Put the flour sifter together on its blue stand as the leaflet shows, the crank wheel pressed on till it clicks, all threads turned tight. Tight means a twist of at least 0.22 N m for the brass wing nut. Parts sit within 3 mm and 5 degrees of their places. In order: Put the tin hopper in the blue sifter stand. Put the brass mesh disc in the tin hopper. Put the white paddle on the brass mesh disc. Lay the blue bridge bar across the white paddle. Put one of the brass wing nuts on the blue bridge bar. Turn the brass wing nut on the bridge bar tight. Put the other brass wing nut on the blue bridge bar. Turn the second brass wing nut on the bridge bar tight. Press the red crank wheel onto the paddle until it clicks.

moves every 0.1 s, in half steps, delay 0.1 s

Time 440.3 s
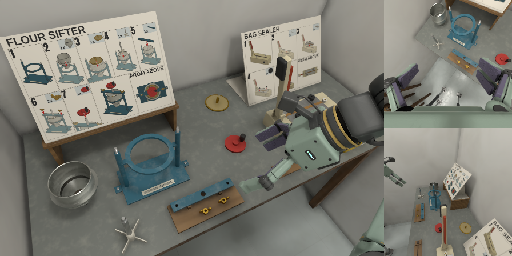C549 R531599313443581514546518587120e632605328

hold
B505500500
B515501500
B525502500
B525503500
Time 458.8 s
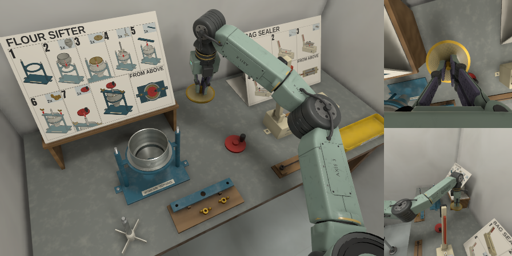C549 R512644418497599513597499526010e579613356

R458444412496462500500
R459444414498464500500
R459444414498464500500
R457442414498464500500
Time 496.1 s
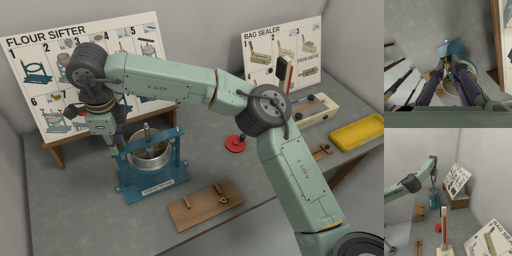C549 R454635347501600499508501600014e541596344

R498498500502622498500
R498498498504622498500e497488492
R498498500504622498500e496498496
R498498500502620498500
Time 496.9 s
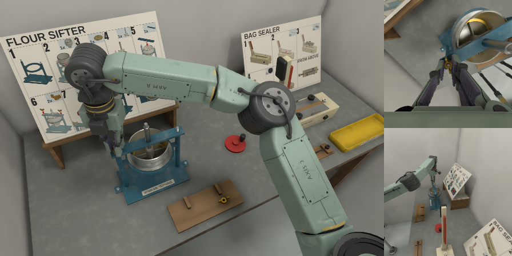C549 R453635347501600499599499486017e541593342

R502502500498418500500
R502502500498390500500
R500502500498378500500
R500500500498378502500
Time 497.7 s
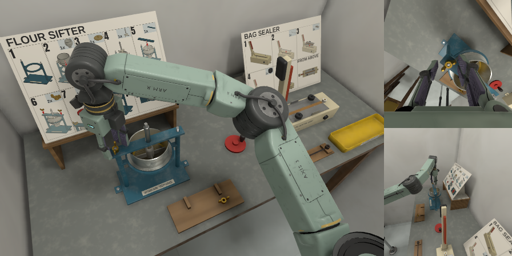C549 R453635347501600499533500594045e539599345

R502500502498376500500
R500500500498378500500
R500500500498376500500
R500500500498380500460e502498500
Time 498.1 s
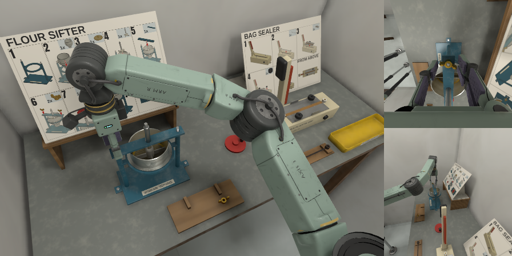C549 R454635347501600499448501585045e539603346

R500500500498396502460
R500500502498424502460
R500502502498456500461
hold
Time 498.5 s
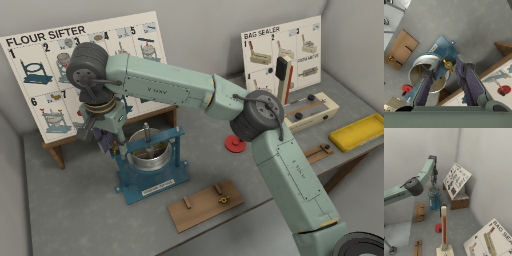C549 R454635347501600499404501529032e539603346

hold
hold
R500498498
hold
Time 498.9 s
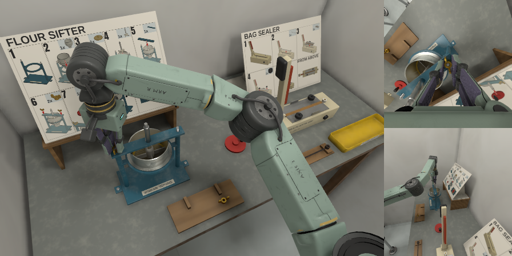C549 R454635348501600499403501522015e538604346

hold
R500498498502532500500
R500498498502566500500
R500498498502596500500
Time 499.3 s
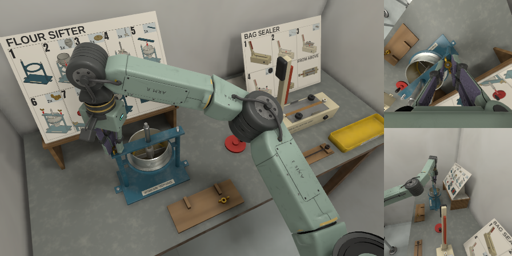C549 R454635348501600499405502530015e538603346

R500498498502612500500
R500498498502620500500
R500498498502622500500
R498498498502626498500
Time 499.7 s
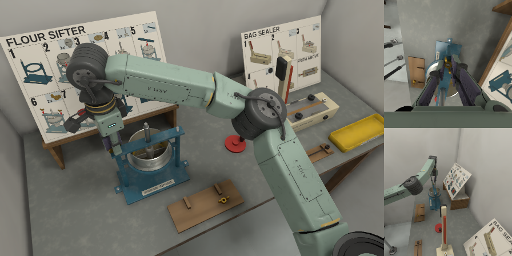C549 R454635347501600499451501587015e540600346

R498498498502624498500
R498498498502622500500
R498498500502622500500
R498498500502622498500
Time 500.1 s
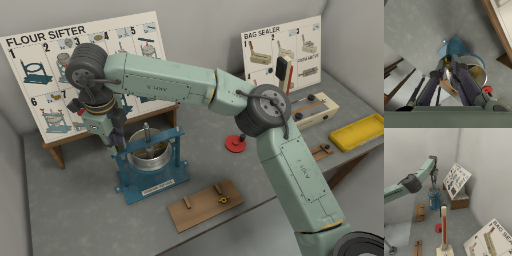C549 R454635347501600499538501593014e540596344

R498498500504622498500
R498498500504624498500e499490494
R498498500502620500500
R498498500502608500500
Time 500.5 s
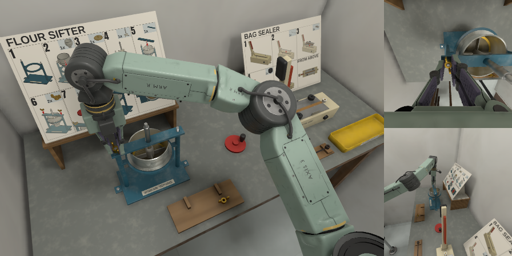C549 R453636347501600499595499530014e541593343

R498498500502578498530e496508500
R498498500502522500500
R498500500500464500500
R502500500500418500500
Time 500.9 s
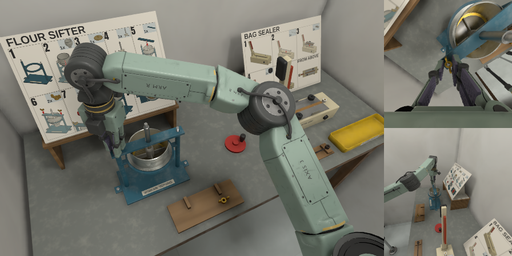C549 R453635347501600499597499477021e541593343

R502500500498390500500
R502500500498380500500
R500500500498378500500
R500502500498376502500
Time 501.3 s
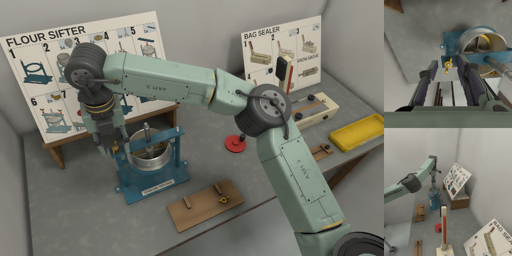C549 R453635347501600499589499545045e540597344

R502500500498378502500
R502500500498374500500
R500500500498376500500
R500502500498376500500
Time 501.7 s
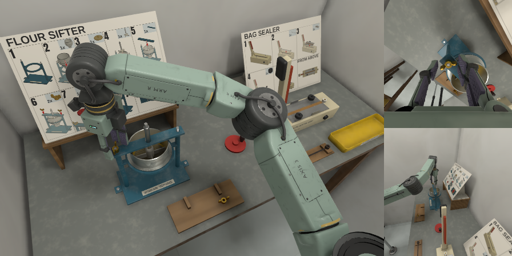C549 R454635347501600499521501598045e539601345

R500500500498376502500
R502500502498376502500e502502502
R502500502498382500460
R500500500500398500460
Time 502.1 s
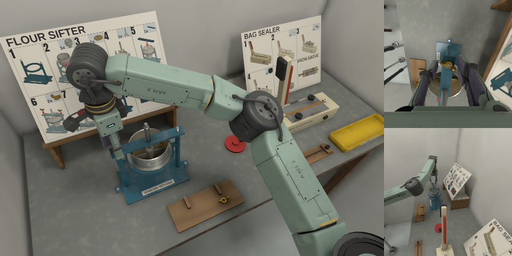C549 R454635347501600499438502578045e539603346

R498500500500430500460
R500500500500490500461
R500500500500548500500
R500500500502592500500
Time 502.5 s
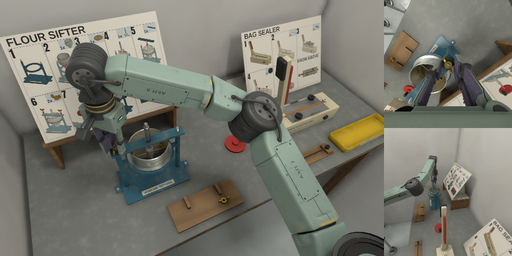C549 R454635347501600499408502540023e538604346

R500500498502614500500
R500500498502624500500
R500500498502622498500
R498500498502622498500
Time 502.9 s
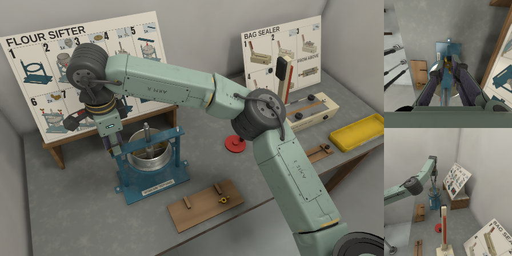C549 R454635347501600499461501592015e539601346

R498500498502622498500
R498500500502624500500
R498500500502622500500
R498500500504624498500
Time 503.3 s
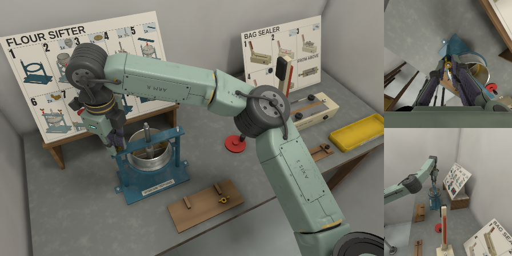C549 R454636347501600499546501589014e540597344

R498500500504622498500
R498500500502626498500
R498500500502620500500e500494498
R498500500502608498500
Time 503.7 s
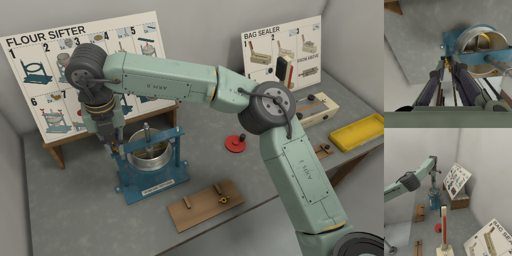C549 R453636347501600499598499521014e541593342

R498500500502584498500
R498500500502550500500
hold
hold
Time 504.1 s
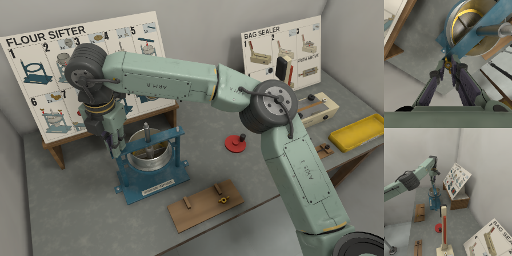C549 R453636347501600499592499461014e541591342

R498498500500500500500
hold
hold
R500500500500500500500
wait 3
R500500500500472500530
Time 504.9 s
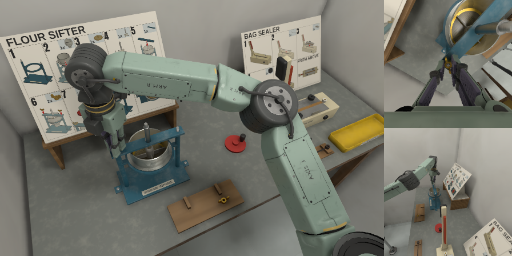C549 R453636347501600499591499460014e541591342

R498500500500442500500
R500500500498410500500
R500500500498388500500
R502500500498378502500
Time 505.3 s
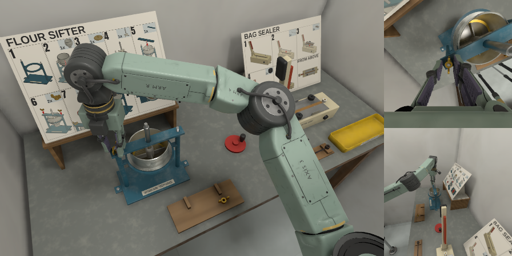C549 R453636347502600499600499505029e541593343

R500500498498376502500
R502500500498376500500
R500500498498378500500
R500500500498376500500
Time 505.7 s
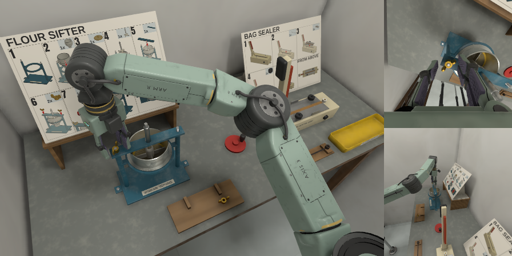C549 R453635347501600499559500581045e540598344

R502500500498376502500
R502500502498380502500
R502500502498376502500
R500500500498378500500
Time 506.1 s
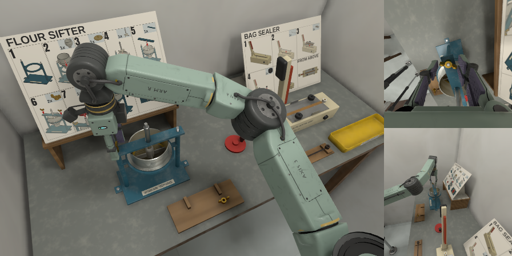C549 R454635347501600499475501597045e539601346

R500500500500380500460
R500500500500398500460e500494498
R500502500498428500460
R500500500500488500463
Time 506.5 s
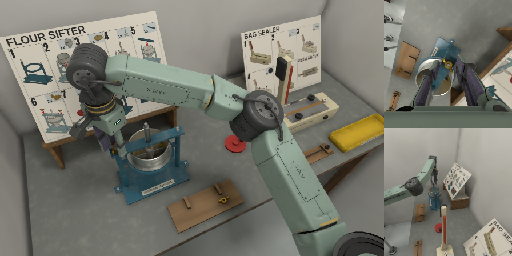C549 R454635347501600499414502551033e539603346

R500500500500548500500
R500500500502592500500
R500498498502614500500
R500498498502620498500
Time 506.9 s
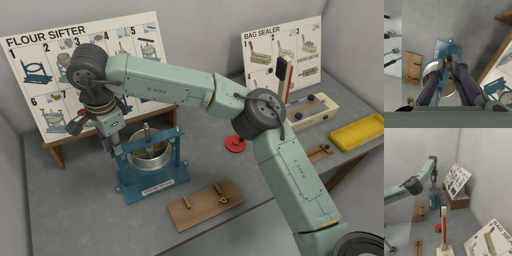C549 R454636347501600499439501579015e539601346

R500498498502624498500
R500498498502622500500
R500498498502626500500
R498498498502626498500
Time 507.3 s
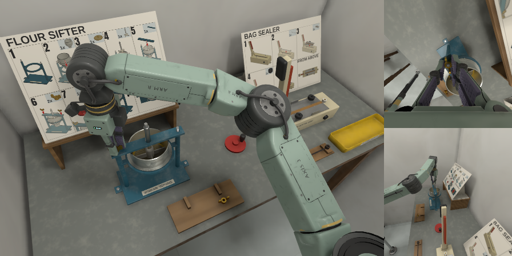C549 R454636347501600499523501597014e540598345

R498498500502622498500
R498498500504622498500e499484490
R498498500504622498500
R498498500502624498500e497488492
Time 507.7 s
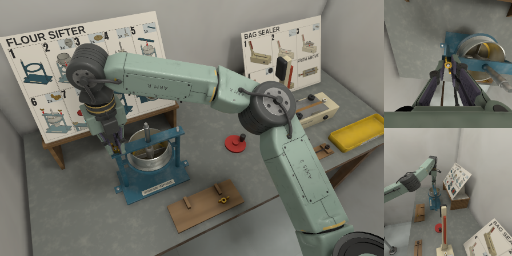C549 R453636347501600499590500544014e541594343

R498498500502622498500e498498498
R498498500502604498500e496508502
R498498500502578498530
R500498500500522500500
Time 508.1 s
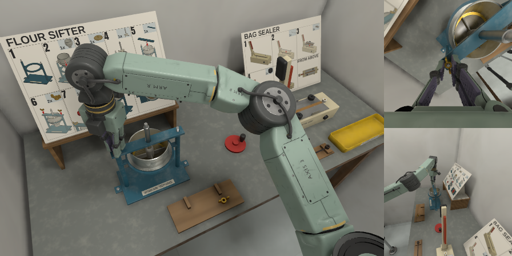C549 R453636347501600499594499466014e541593343

R500498500500464500500
R500502500500416500500
R500500498498392500500
R500502500498378500500
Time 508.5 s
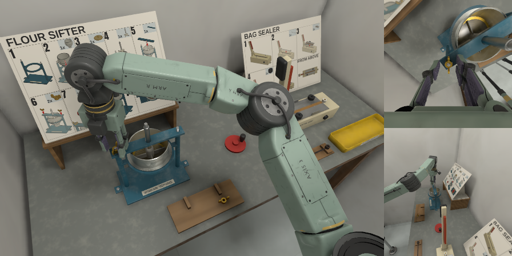C549 R453636347501600499600499496041e541594343

R500500500498376502500
R502500500498374502500
R502500500498376502500
R502500500498376500500
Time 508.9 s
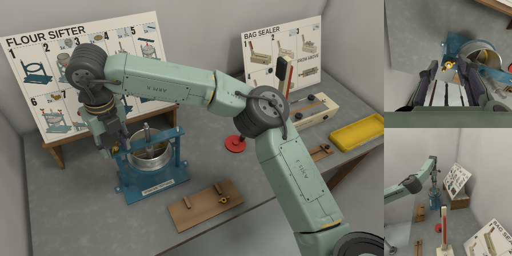C549 R453635347501600499566500575045e540598345

R500502500500376500500
R500500500500378500500
R502500500498376500500
R500500500498374502500
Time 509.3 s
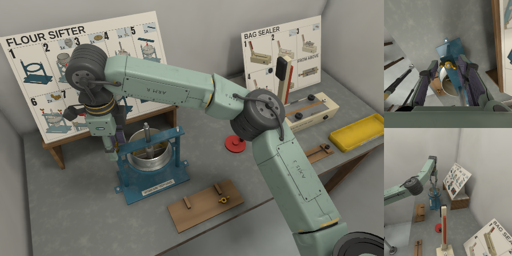C549 R454636347502600499484501599045e539602346

R500500502498380502460e502498500
R500500500498402500460
R502498500498426500460
R500500500500456500461
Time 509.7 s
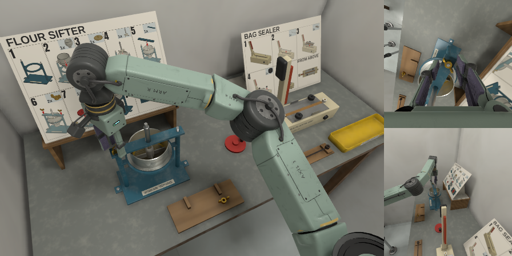C549 R454635347501600499419502558036e539603346

hold
R500500500500498500500
hold
hold
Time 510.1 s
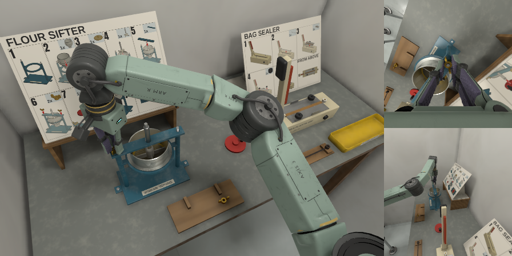C549 R454636347501600499412501548015e539603346

hold
R500500498500532500500
R500500498500566500500
R500500498502596498500
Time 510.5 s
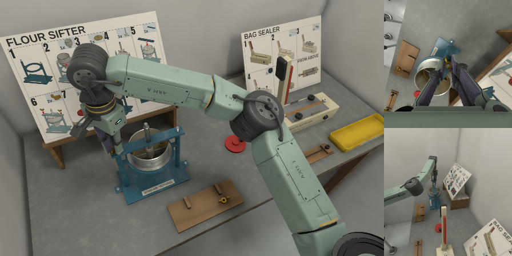C549 R454636347501600499420501560014e539603346

R500500498502614498500
R500500498502622498500
R500500498502622500500
R498500498502624498500
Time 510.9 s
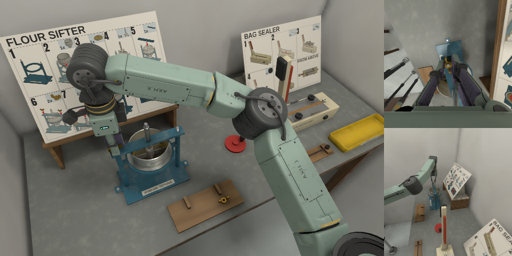C549 R454636347501600499487502599014e540600345

R498500498502626498500
R498500498504626498500
R498500500504624498500
R498500500502622498500
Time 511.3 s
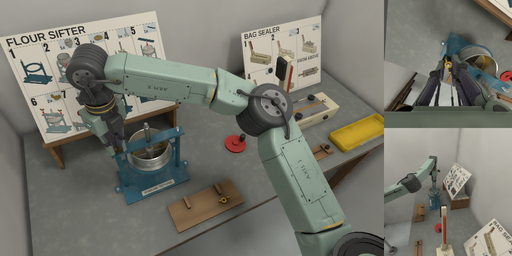C549 R453636347501600499569500572014e541596344

R498500500502624500500
R498500500502622498500e500496498
R498500500502620498500
R498500500502606498500e498500498
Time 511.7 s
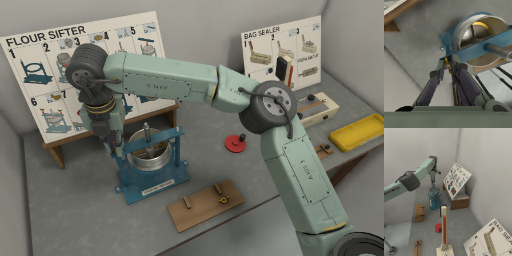C549 R453636347501600499600499492014e541593342

R498500500502580498530e496508502
R498500500502522500500
R500500500500464500500
R502500500500416500500
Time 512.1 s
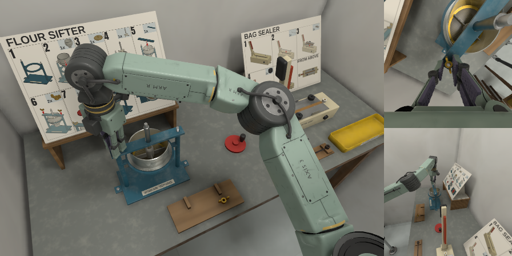C549 R453636347501600499590499456023e541593343

R500500500498390500500
R500500498498378500500
R500500500498376500500
R502500500498376502500
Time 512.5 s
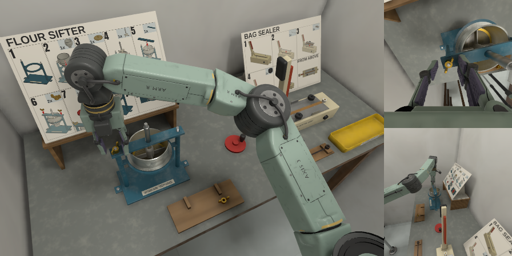C549 R453636347502600499595499532045e540597344

R502500500498378502500
R502500500498378502500
R500500500498376500500
R500500500500376500500
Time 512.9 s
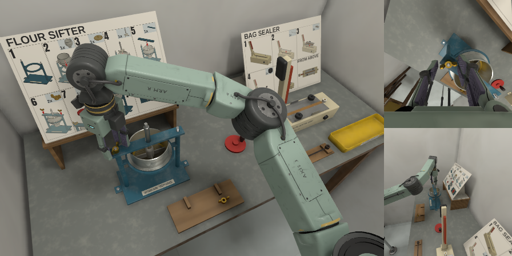C549 R454636347501600499536501593045e540601346

R500500500498376500500
R502500500498376502500e500504502
R502502500498380502460
R500500500500402500460
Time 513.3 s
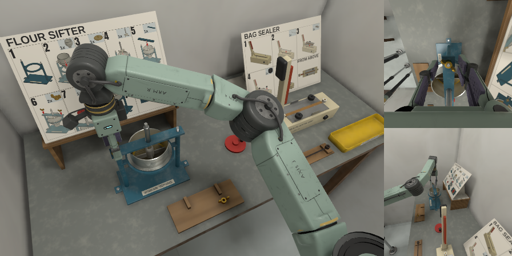C549 R454636347501600499451501587045e539603346

R500500500500428500460
R500500500500490500460
R500500500500548500500
R498500500500592500500
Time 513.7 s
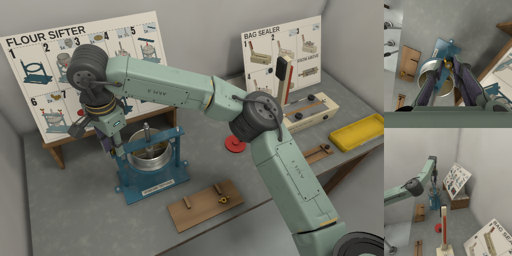C549 R454636347501600499426501567020e539604347

R500500498502614498500
R500500498502622498500
R500500498502624498500
R498500498502626500500
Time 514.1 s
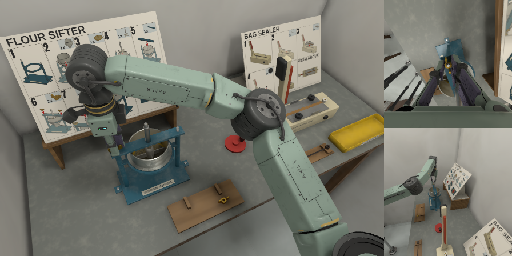C549 R454636347501600499497501600015e539601346

R498500498502622500500
R498500500502624498500
R498500500502626498500
R498498500504622498500
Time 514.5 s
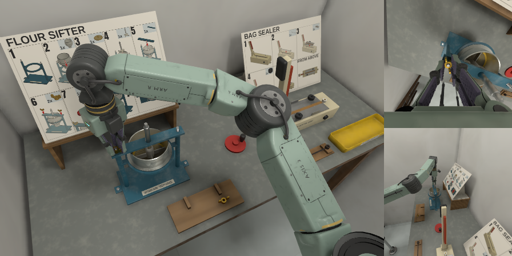C549 R453636347501600498576500565014e540597345

R498498500504622498500
R498498500502624498500
R498498500502620500500e500492496
R498498500502606498500
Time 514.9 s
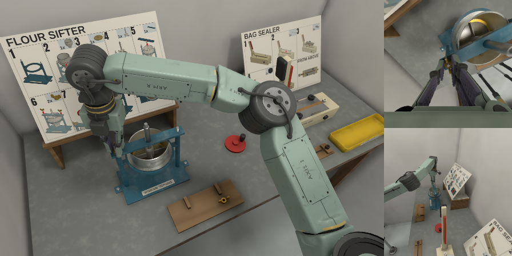C549 R453636347501600499599499484014e541593343

R498498500502586498500
R498498500502552500500
R498498500502522500500
hold
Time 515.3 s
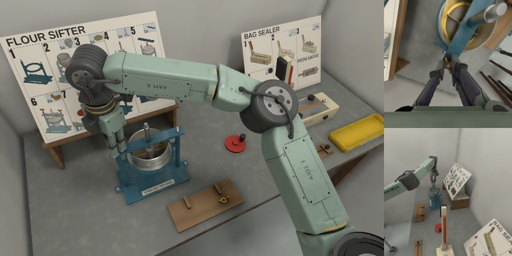C549 R453636347501600499579499439014e541591342

hold
R500500500500500500500
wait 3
R500500500500500500510
R500500500500502500509
R498498500e496508502
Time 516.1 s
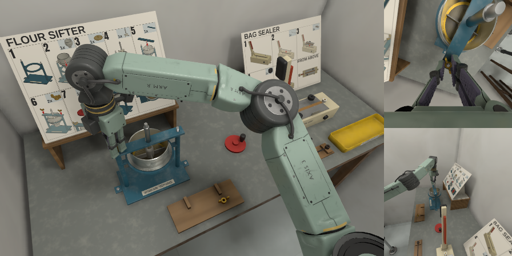C549 R453636347501600499579499438015e541591342

Re494510505
R500498500
R500490500500500500503
R502476500500500500506
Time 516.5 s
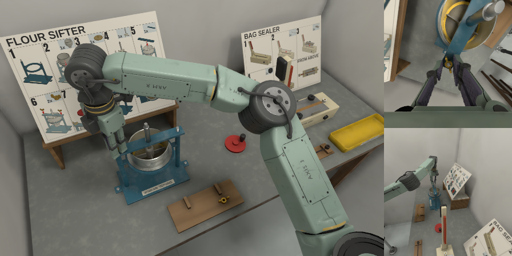C549 R453636347501600499578499438024e541592342

R512458495
R527448489
R550456481e545490511
R573476472502498502500e571502525
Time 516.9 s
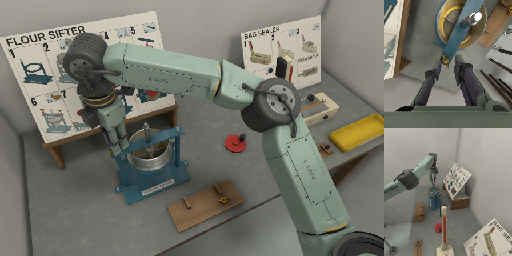C549 R456628346501600499578499437030e543589341

R585506471e590506529
R591528470500498500500
R593544470498496498500
R594548474
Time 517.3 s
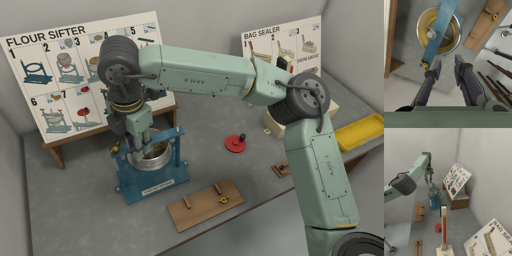C549 R472628340499600501579501438030e560589346

R594550474498498498500
R592550472
R594552472498498498500e589530509
R590550476498496498500
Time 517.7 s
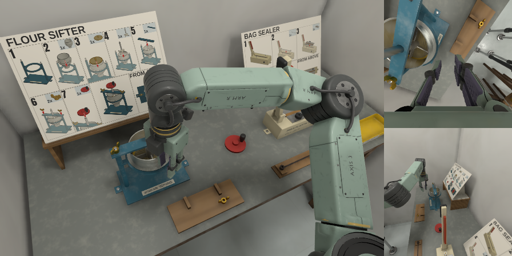C549 R491638335500600501580501440030e580592349

R587556485
R584562495498498498500
R581566505498498500500
R580570512
